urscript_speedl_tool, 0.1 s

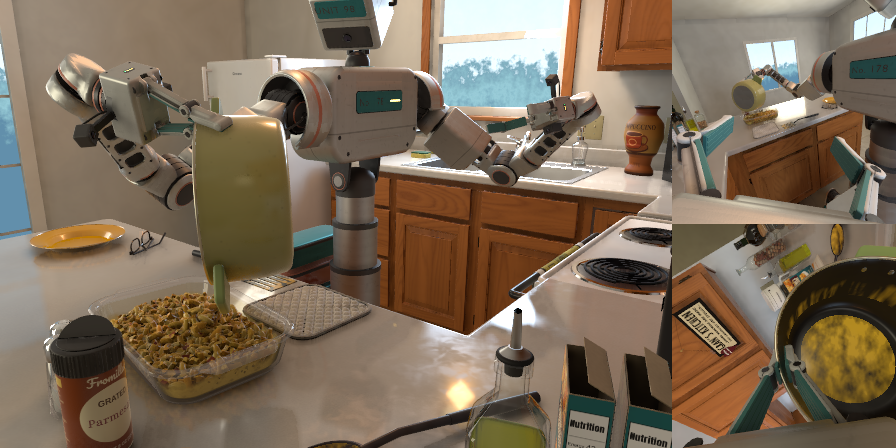R -158 57 720, 87 21 -45, -2 92 39, 4. L 426 96 1354, -90 7 -43, -38 36 85, 144. Camera 412, 0 26 97, 100 1 0

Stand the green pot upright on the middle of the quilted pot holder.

speedl(in_tool([-0.084, 0.013, 0.116, -0.53, 0.23, -0.38]), a=5) # right
rq_move(255) # right
speedl(in_tool([0.000, 0.000, 0.000, 0.00, 0.00, 0.00]), a=5) # left
rq_move(0) # left
